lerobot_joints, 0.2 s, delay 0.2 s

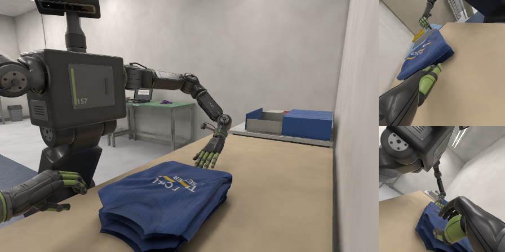R joints -18 66 -12 109 146 -65 -107, 260 -201 916, 0 71 -70, 1 70 71, 30, tips 15 24 124, 21 69 126, 4 69 125, -13 70 121, -28 72 109. L joints 80 72 -118 86 -38 54 72, 362 352 822, -1 -9 -100, 0 100 -9, 30, tips 55 -104 75, 27 -144 97, 5 -154 102, -17 -145 97, -40 -123 85. Torso joints 459. Base. Camera 777 -457 1202, -53 83 -21, 84 54 0
{"right_j1.pos": -18.0, "right_j2.pos": 65.9, "right_j3.pos": -11.5, "right_j4.pos": 109.3, "right_j5.pos": 146.5, "right_j6.pos": -65.2, "right_j7.pos": -106.7, "right_grip.pos": 31, "right_thumb_x.pos": 15.3, "right_thumb_y.pos": 24.3, "right_thumb_z.pos": 124.5, "right_index_x.pos": 20.9, "right_index_y.pos": 68.8, "right_index_z.pos": 125.5, "right_middle_x.pos": 3.7, "right_middle_y.pos": 69.2, "right_middle_z.pos": 125.3, "right_ring_x.pos": -12.8, "right_ring_y.pos": 69.5, "right_ring_z.pos": 121.3, "right_little_x.pos": -28.0, "right_little_y.pos": 72.2, "right_little_z.pos": 108.9, "left_j1.pos": 79.9, "left_j2.pos": 72.1, "left_j3.pos": -118.1, "left_j4.pos": 86.5, "left_j5.pos": -37.8, "left_j6.pos": 53.8, "left_j7.pos": 72.0, "left_grip.pos": 31, "left_thumb_x.pos": 55.4, "left_thumb_y.pos": -103.6, "left_thumb_z.pos": 74.5, "left_index_x.pos": 26.9, "left_index_y.pos": -143.8, "left_index_z.pos": 96.6, "left_middle_x.pos": 4.5, "left_middle_y.pos": -153.6, "left_middle_z.pos": 101.7, "left_ring_x.pos": -17.4, "left_ring_y.pos": -144.9, "left_ring_z.pos": 97.4, "left_little_x.pos": -39.7, "left_little_y.pos": -122.5, "left_little_z.pos": 84.9, "t1.pos": 458.8, "forward.pos": 0.0, "left.pos": 0.0, "turn_left.pos": 0.0}

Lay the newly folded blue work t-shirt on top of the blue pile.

{"right_j1.pos": -18.1, "right_j2.pos": 65.9, "right_j3.pos": -11.5, "right_j4.pos": 109.3, "right_j5.pos": 146.5, "right_j6.pos": -65.2, "right_j7.pos": -106.7, "right_grip.pos": 31, "right_thumb_x.pos": 15.2, "right_thumb_y.pos": 23.6, "right_thumb_z.pos": 124.4, "right_index_x.pos": 20.9, "right_index_y.pos": 68.8, "right_index_z.pos": 125.5, "right_middle_x.pos": 3.7, "right_middle_y.pos": 69.8, "right_middle_z.pos": 125.1, "right_ring_x.pos": -12.9, "right_ring_y.pos": 69.6, "right_ring_z.pos": 121.3, "right_little_x.pos": -27.9, "right_little_y.pos": 72.2, "right_little_z.pos": 108.9, "left_j1.pos": 79.3, "left_j2.pos": 72.2, "left_j3.pos": -118.6, "left_j4.pos": 91.0, "left_j5.pos": -39.5, "left_j6.pos": 49.7, "left_j7.pos": 74.5, "left_grip.pos": 31, "left_thumb_x.pos": 54.9, "left_thumb_y.pos": -104.0, "left_thumb_z.pos": 74.3, "left_index_x.pos": 27.0, "left_index_y.pos": -143.7, "left_index_z.pos": 96.7, "left_middle_x.pos": 4.4, "left_middle_y.pos": -153.7, "left_middle_z.pos": 101.6, "left_ring_x.pos": -17.5, "left_ring_y.pos": -144.4, "left_ring_z.pos": 97.9, "left_little_x.pos": -40.4, "left_little_y.pos": -122.4, "left_little_z.pos": 85.2, "t1.pos": 458.8, "forward.pos": 0.0, "left.pos": -0.1, "turn_left.pos": 0.0}
